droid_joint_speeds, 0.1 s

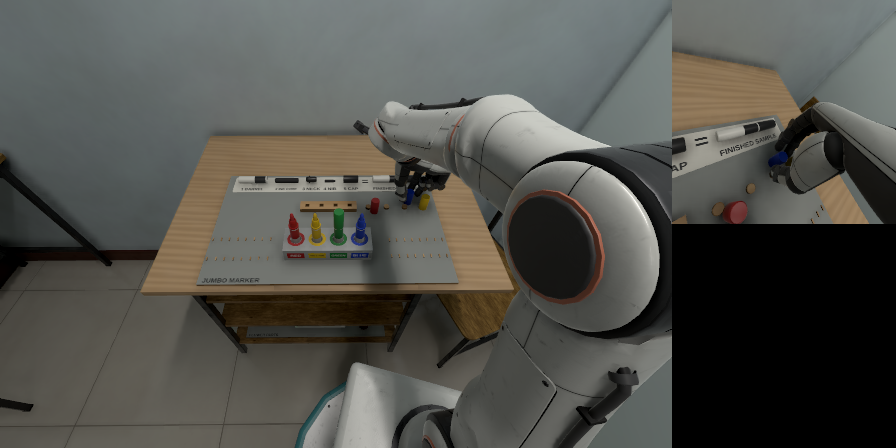R joints -23 10 110 -59 56 72, 620 129 872, 0 0 -100, 81 -59 0, 25, tips 21 43 177, 34 90 178, 9 90 177, -14 57 94, -30 56 85. Torso joints 374. Camera 15 177 1435, 61 16 -78, 26 -97 0

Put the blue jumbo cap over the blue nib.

[0.00, 0.00, 0.00, 0.00, 0.00, 0.00, 0.85, 0.003, 0.048, -0.004, -0.001, -0.038, -0.002, 0.000, -0.046, -0.001, 0.000, 0.000, 0.000, 0.000, 0.000, 0.000, 0.000]
